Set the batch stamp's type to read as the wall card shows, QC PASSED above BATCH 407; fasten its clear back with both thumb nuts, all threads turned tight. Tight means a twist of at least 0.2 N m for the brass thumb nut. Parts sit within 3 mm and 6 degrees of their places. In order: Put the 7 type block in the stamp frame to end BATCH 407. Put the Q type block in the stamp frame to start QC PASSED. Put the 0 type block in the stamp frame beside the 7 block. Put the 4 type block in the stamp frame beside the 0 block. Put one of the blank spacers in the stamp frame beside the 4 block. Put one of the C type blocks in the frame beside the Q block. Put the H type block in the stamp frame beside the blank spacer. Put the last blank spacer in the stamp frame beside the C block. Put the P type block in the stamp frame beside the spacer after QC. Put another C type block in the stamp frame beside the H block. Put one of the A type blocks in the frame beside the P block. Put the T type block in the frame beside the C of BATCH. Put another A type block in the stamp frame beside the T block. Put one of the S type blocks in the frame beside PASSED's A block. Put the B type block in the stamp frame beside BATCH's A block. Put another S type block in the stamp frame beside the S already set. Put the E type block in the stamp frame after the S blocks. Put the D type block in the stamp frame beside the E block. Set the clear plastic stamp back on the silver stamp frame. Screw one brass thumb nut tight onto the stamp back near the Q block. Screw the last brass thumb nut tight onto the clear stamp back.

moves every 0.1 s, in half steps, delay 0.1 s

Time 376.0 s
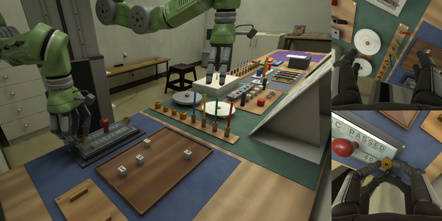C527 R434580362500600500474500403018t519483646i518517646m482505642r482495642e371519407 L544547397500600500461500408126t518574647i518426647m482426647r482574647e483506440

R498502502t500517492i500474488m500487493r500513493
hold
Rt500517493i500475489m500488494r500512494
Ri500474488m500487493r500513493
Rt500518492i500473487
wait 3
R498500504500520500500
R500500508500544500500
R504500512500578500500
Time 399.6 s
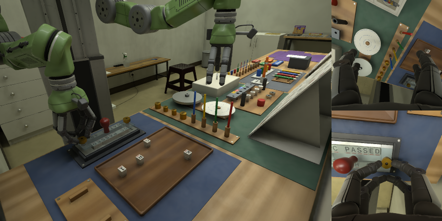C527 R435580364500600500431500428018t518483646i518517646m482504642r482494642e371523407 L544547398500600500461500408126t518574647i518426647m482426647r482574647e483506440

R516498509500622500500t500525488i500466482m500479488r500521488
R516498505500622500500t500524489i500468484m500481489r500519490
R516498501500622498500t500523490i500469485m500482490r500518491
R516498497498622500500t501522491i500471486m500483491r500517492
R514498494498620500500t501521491i500472487m500485492r500515492
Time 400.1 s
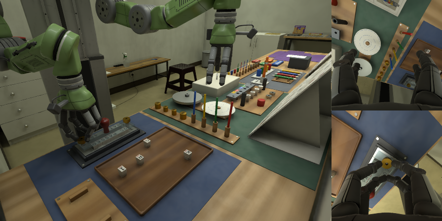C527 R440580365500600500404500526018t518484646i518518646m482504642r482494642e374527405 L544547397500600500461500408126t518574647i518426647m482426647r482574647e483506440

R512498490500620500500t500519492i500474489m500487494r500513494
R510500488500622498500t500517493i500478491m500490495r500510495
R506500486500622498500t500514494i500480492m500492496r500507497
R503500484500620500500t500513495i500482493m500494497r500505498
R499500484500620500500t500512495i500484494m500496498r500504498
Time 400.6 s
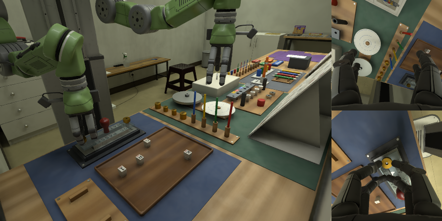C527 R443580362500600500477500597019t518483647i518518646m482505643r482494643e378531402 L544547397500600500461500408126t518574647i518426647m482426647r482574647e483506440

R495500484500620500500r500504498
R490500486500622500500t500511496i500485495
R488500486500622500500t500512495i500484494
R486500490500620500500t500513495m500494498r500505498
R484498491500620500500i500483494
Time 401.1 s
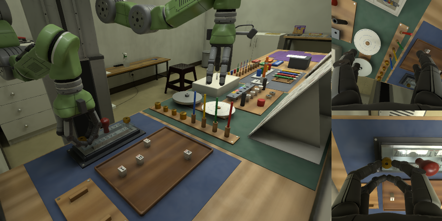C527 R441580357500600500574500567019t518483647i518518646m482505643r482493643e380534401 L544547397500600500461500408126t518574647i518426647m482426647r482574647e483506440

R482498495498622500500t500514495i500483493m500494497r500506497
R480500499498622500500t500513495
R480500503500620500500
R482500507500620500500i500484494m500495498r500505498
R484500509500622500500
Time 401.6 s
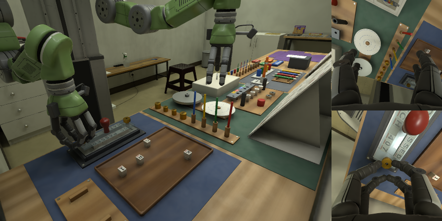C527 R437580357500600500594500467019t518483647i518518646m482505643r482493643e378536402 L544547398500600500461500408126t518574647i518426647m482426647r482574647e483506440

R486500512500620500500
R488500514500608500500
R492500512498588500500
R496500508498552500500
R498500504500520500500
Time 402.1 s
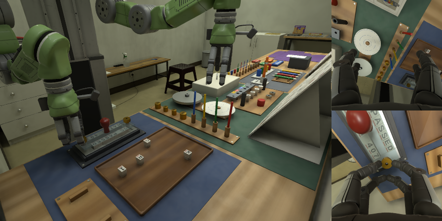C527 R434580360500600500531500405019t518483647i518518646m482505643r482493643e375538404 L544547398500600500461500408126t518574647i518426647m482426647r482574647e483506440

hold
hold
R498498500500496500500t500509497i500488496m500497499r500503499
R500498498500488500500t500503499i500496499m500499500r500501500
R502500496500470500500t500499500i500501500m500501500r500499500
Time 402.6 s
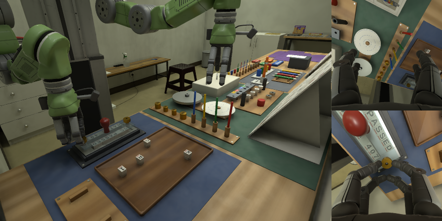C527 R434580360500600500529500404019t518483647i518518646m482506643r482493643e375538404 L544547397500600500461500408126t518574647i518426647m482426647r482574647e483506440

R504500494500448500500t500499500i500501500m500501500r500499500
R508500496500418500500t500499500i500502500m500502500r500498500
R514498498500394500500t500498500i500502500m500502500r500498500
R514498502500382500500t500496500i500504500m500504500r500496500
R512498504500378500500t500498499i500502499m500509501r500493501
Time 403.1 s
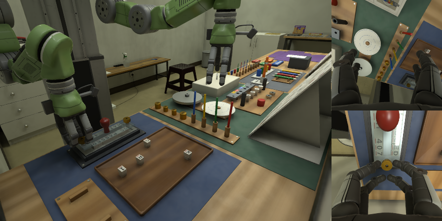C527 R437580358500600500582500442025t518480647i518521647m482508643r482490643e377537403 L544547397500600500461500408126t518574647i518426647m482426647r482574647e483506440

R510498504500376500500i500500499m500510502r500491502
R508498502500378500500i500499500m500509502r500492502
R506498502500378500500m500506502r500494502
R506498504502378500500
R504498506502378500500m500502501
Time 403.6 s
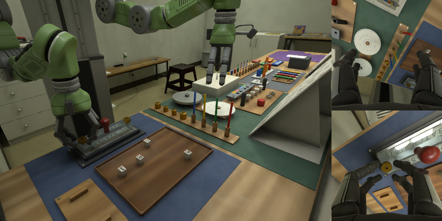C527 R439580359500600500589500545027t518478646i518522646m482520646r482480646e378535402 L544547398500600500461500408126t518574647i518426647m482426647r482574647e483506440

R502500506500378500500
R502498508500378498500
R502498508500378500500m500501500
R500498508500378500500
R496498510500378500500
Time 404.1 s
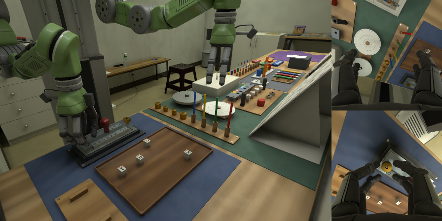C527 R440580361500600500502500600027t518478646i518522646m482521647r482479646e378533402 L544547398500600500461500408126t518574647i518426647m482426647r482574647e483506440

R494498510500378500500
R494498508500378500500
R494500508500378500500
R492498510500378500500
R490498514500378500500
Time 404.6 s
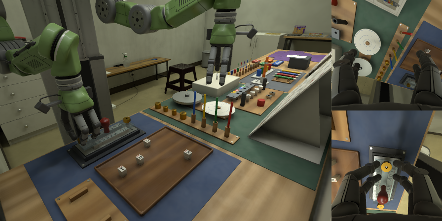C527 R439580363500600500412500548027t518478646i518522646m482522647r482479646e376530404 L544547398500600500461500408126t518574647i518426647m482426647r482574647e483506440

R488498514500382500500
R486498510500394500500
R486498504500412500500
R490500502500446500500
hold
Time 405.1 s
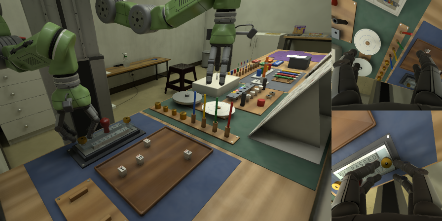C527 R437579365500600500408500460027t518478646i518522646m482522647r482479646e372526406 L544547398500600500461500408126t518574647i518426647m482426647r482574647e483506440

hold
hold
R498498500t500504500i500495500m500495500r500504500
R498498500500502500500t500510500i500490500
R500498500502504500500t500504500i500495500m500495500r500504500
R500500500500508500500t500498500i500501500m500495500r500504500
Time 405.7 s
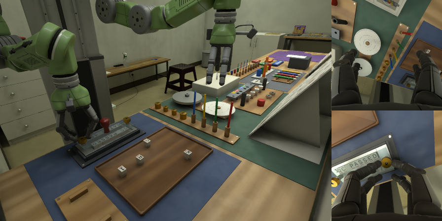C527 R437579365500600500410500457020t518482647i518518647m482518647r482482646e372526406 L544547398500600500461500408126t518574647i518426647m482426647r482574647e483506440

R500500502500518500500i500500499m500495500r500504500
R502500502500532498500r500504500
R508500502500560498500t500507498i500490497m500493497r500507498
R512500502500586500500t500519493i500474489m500478489r500521490
R514500502500602500500t500528486i500462478m500467478r500533479
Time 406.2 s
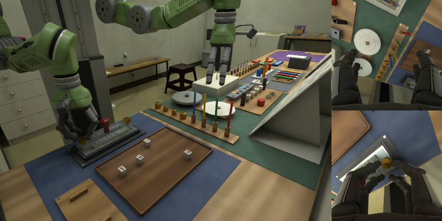C527 R438579365500600500401500489019t518482646i518517646m482509645r482490645e373527406 L544547397500600500461500408126t518574647i518426647m482426647r482574647e483506440

R514500500500604500500t500526486i500462477m500472481r500528481
R514504496500604500500t500522489i500464479m500473483
R514504494502606500500t501523488i500464478m500473482r500528482
R512504492502606498500t501523487i500462477m500472481r500529481
R510504488500604498500t500524486i500462475m500471480r500530480
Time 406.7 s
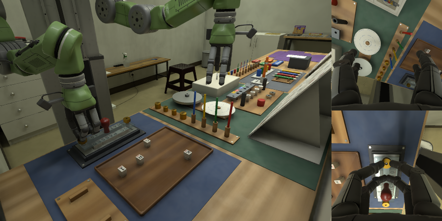C527 R441579364500600500432500573009t518488644i518514645m482504642r482494642e377530403 L544547398500600500461500408126t518574647i518426647m482426647r482574647e483506440

R506504486500604500500
R504504486500604500500
R501504484500604498500
R499504484500606498500
R497504484500606498500
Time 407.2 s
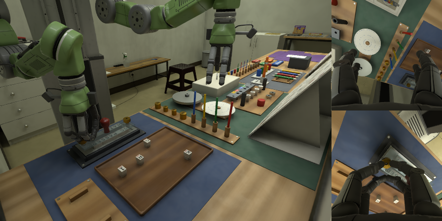C527 R442579360500600501518499598009t518488644i518514645m482504642r482494642e380533401 L544547398500600500461500408126t518574647i518426647m482426647r482574647e483506439

R493504484498606500500
R490504486498604500500
R486504488498604500500
R484506489498606498500
R484508491498602500500
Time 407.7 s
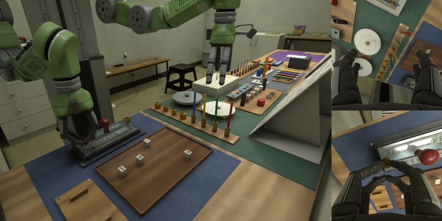C527 R440579357500600501590500544009t518488644i518514645m482504642r482494642e380535400 L544547398500600500461500408126t518574647i518426647m482426647r482574647e483506440

R486508494498576500500
R488508496498550500500
R490510496498538500500
R490510496498534500500
R490510498498534500500
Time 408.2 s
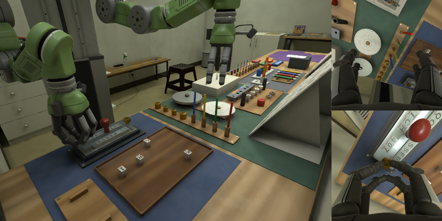C527 R438579357500600501600500490009t517488644i518513645m482504642r482494642e379536401 L544547398500600500461500408126t518574647i518426647m482426647r482574647e483506440

R490510498498534502500
R490510498498534502500
R490510498498534502500
R490510498498534500500
R490510498498534500500
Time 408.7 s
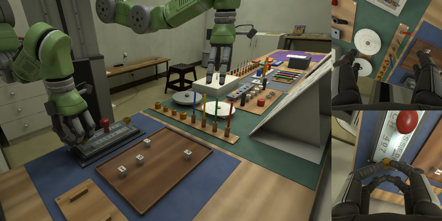C527 R437579357500600501592500462009t517488644i518513645m482504642r482494642e378537402 L544547398500600500461500408126t518574647i518426647m482426647r482574647e483506440

R490510500498536502500
R490510500498536502500
R490512502500536502500
R490512502500534502500
R490510502498534502500
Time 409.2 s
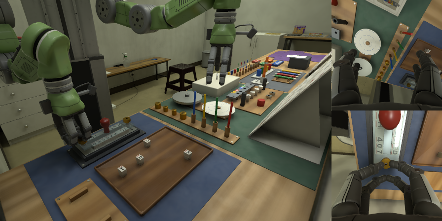C527 R436579358501600501577500436009t516488644i518513645m482504642r482494642e377538402 L544547398500600500461500408126t518574647i518426647m482426647r482574647e483506439

R490510504498536502500
R490512504500536504500
R490512504500536504500
R490512504500536502500
R490512504500534502500
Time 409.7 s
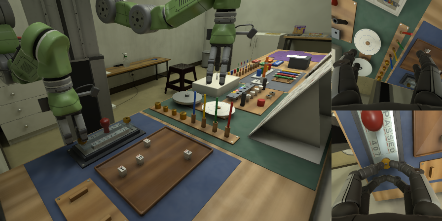C527 R435579358501600501555500417009t516488644i518513645m482504642r482494642e377538403 L544547398500600500461500408126t518574647i518426647m482426647r482574647e483506439

R490510504500524502500
hold
hold
hold
R498500500500500500500
hold
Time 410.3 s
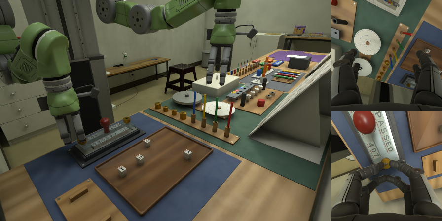C527 R435579359502600501545500410009t515488644i518513645m482504642r482494642e376538404 L544547398500600500461500408126t518574647i518426647m482426647r482574647e483506439

hold
hold
R498500502500500500500
hold
Rm500472480r500529480
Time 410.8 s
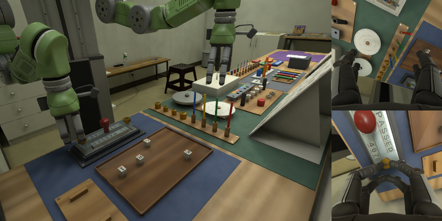C527 R435579359502600501546500411009t515488644i518513645m482504642r482494642e376538404 L544547397500600500461500408126t518574647i518426647m482426647r482574647e483506440

Rm500473480r500528480
R498500502500500500500i500463476r500527480
Rm500474480
Rm500475481r500526481
Rr500525481
Ri500463477m500476482r500524482
Rt502518491i500471484m500485489r500516489
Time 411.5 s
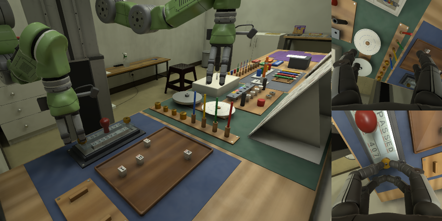C527 R435579359502600501547500412009t516488644i518513645m482504641r482494641e376538404 L544547397500600500461500408126t518574647i518426647m482426647r482574647e483506440

Rt501504498i500490495m500505500r500497500
Rt501492502i500506501m500522506r500480505
Rt501490502i500509502m500524506r500478506
Rt502489503i500511503m500517505r500484505
R498500500t502490502i500506501m500506501r500494501
Rt502498500m500500501r500500501
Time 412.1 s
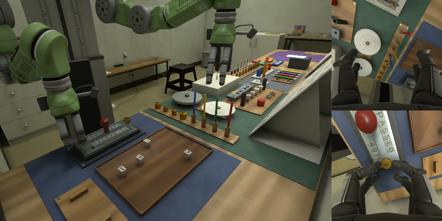C527 R435579359502600501546500411025t517479646i518520647m482526646r482475646e376538404 L544547398500600500461500408126t518574647i518426647m482426647r482574647e483506440

Rt501501500m500498500r500502500
Rt500502500
Rm500498500r500502500
Rt500497500i500503500m500502500r500498500
R496494502498504502500t500491500i500509500m500507500r500492500
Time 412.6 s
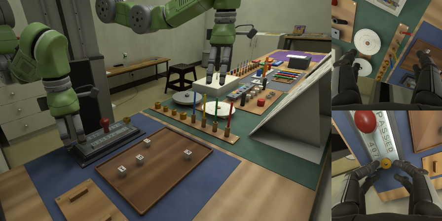C527 R435579359502600501546500411029t519478647i518522647m482525647r482476647e376538403 L544547397500600500461500408126t518574647i518426647m482426647r482574647e483506440

R494486502498506504500t500486500i500514500m500513500r500487500
R496464502t500484500i500517500m500516500r500484500
R498444500500502500500t500486500i500515500m500515500r500485500
R500430498500500500500i500510500m500509500r500491500
R504424496500498500500
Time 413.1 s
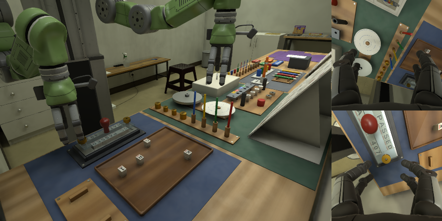C527 R435571359500600500544500410069t519457647i518542647m482543647r482457647e377536403 L544547397500600500461500408126t518574647i518426647m482426647r482574647e483506440

R517424485500486502500
R533426467500472502500
R556442444500456500500
R571462426500444500500
R573480424498442502500
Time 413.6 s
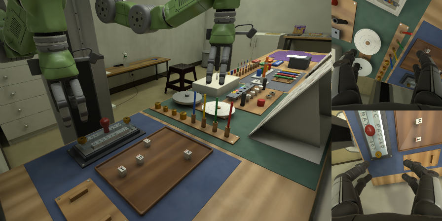C527 R443554350499600501563501423074t519455647i518545647m482545647r482455647e385519396 L544547398500600500461500408126t518574647i518426647m482426647r482574647e483506440

R566490434498446500500
R546496456498462498500
R523496477498478498500
R506496492
hold
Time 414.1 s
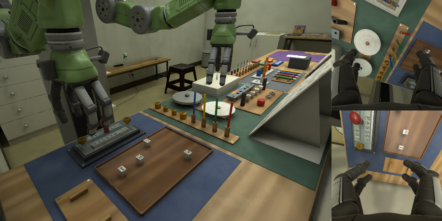C527 R455553338498600500586502449074t519455647i518545647m482545647r482455647e399514384 L544547397500600500461500408126t518574647i518426647m482426647r482574647e483506440

R498500500
hold
hold
hold
hold
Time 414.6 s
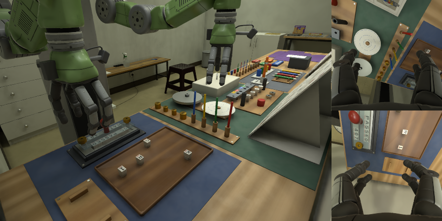C527 R456553338498600499586501449074t519455647i518545647m482545647r482455647e400514384 L544547397500600500461500408126t518574647i518426647m482426647r482574647e483506440

hold
hold
hold
hold
hold
hold
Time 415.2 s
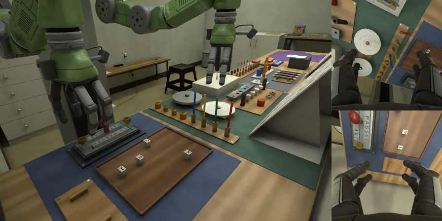C527 R455553338498600499586501449074t519455647i518545647m482545647r482455647e400514384 L544547398500600500461500408126t518574647i518426647m482426647r482574647e483506440

hold
hold
hold
hold
hold
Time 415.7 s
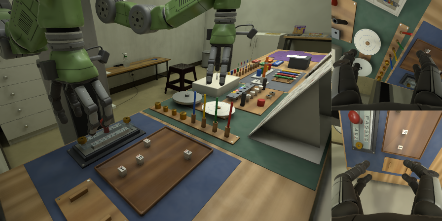C527 R455553338498600499586501449074t519455647i518545647m482545647r482455647e400514384 L544547398500600500461500408126t518574647i518426647m482426647r482574647e483506440

done
